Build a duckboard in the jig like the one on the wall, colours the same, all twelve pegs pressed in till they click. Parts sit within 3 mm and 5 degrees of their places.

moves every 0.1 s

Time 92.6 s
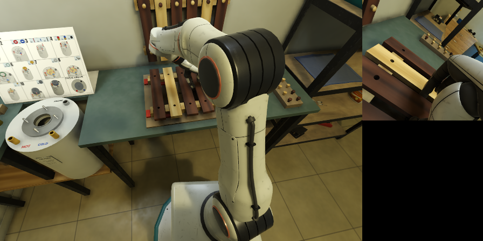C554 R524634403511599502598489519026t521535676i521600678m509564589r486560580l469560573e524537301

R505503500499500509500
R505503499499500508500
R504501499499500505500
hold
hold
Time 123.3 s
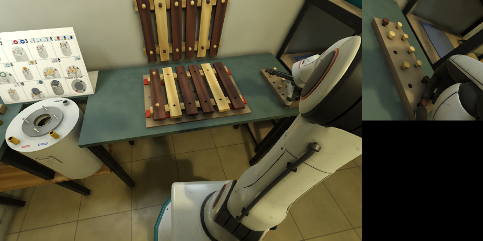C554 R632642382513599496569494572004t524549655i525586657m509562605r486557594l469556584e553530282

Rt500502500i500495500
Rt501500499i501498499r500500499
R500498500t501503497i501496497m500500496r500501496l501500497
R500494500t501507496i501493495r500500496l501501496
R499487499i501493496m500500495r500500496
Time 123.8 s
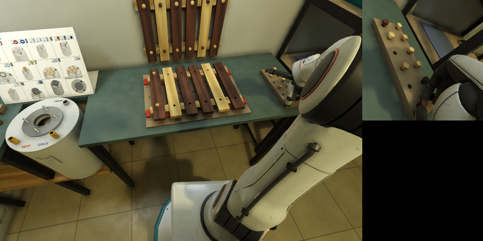C554 R632642382513599496569494572002t525549654i526583656m509562603r486557592l470556583e553530282

R499480499t500508497i501492497m500500495r500500496l501501496
R499474500t501508497r500500496
R495469499m500500496r500501496l501501497
R488468498m500500496r500501496l500501497
R470478497m500500496r500501496l500501497
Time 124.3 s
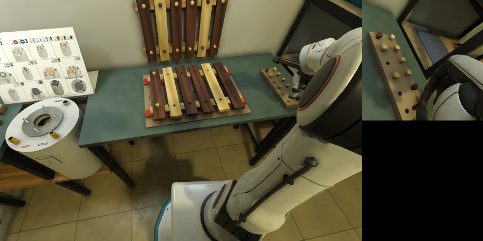C554 R629627382513599496569493572001t524550654i526582656m509562596r486558585l470558577e548528276

R454492496m500500496r499501496l500501497
R445499495m500500496r499501497l500501497
R445500494
R444501495m500502498r500502498l500501498
R444501495
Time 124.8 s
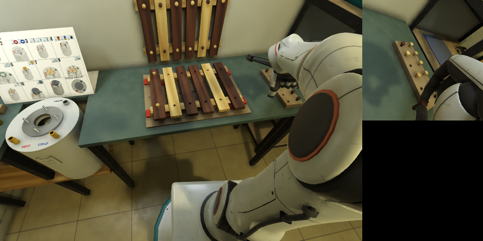C554 R602625379514599497569492572001t524550654i526582656m509562590r486559581l469559573e540527263

R444501495
R444501495
R445502495
R445502495
R446501496
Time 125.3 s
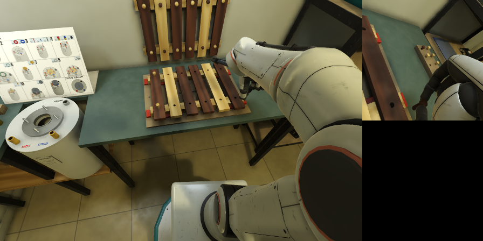C554 R572625376514599497569492572002t524550654i526582656m509564590r486560580l469560572e540527255

R446502495
R445501495
R445501496
R445501496
R445502496
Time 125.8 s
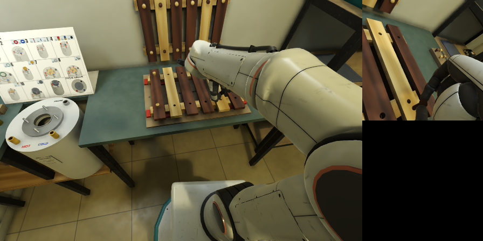C554 R543626374514599497569492572002t524550654i526582656m509564590r486560580l469560572e542527256

R444502495
R445501495
R446501496
R446501496
R448501496
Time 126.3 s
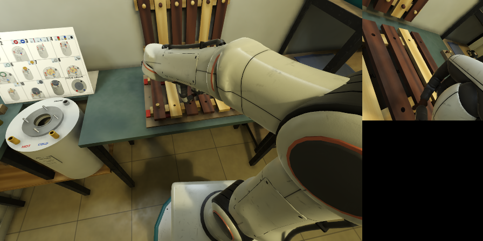C554 R513626371514599496569493572002t524550654i526582656m509564590r486560580l469560572e538527266

R453501496500500501500
R462501497
R474501498
R487500499
hold
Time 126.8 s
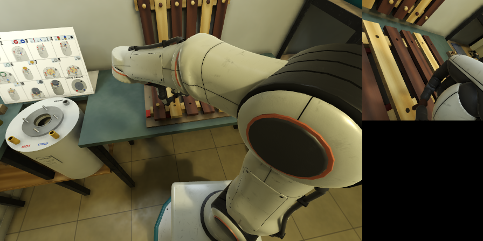C554 R495627369514599497569493572002t524550654i526582656m509564590r486560580l469560572e532528273

hold
hold
hold
hold
R501500500
R502500501
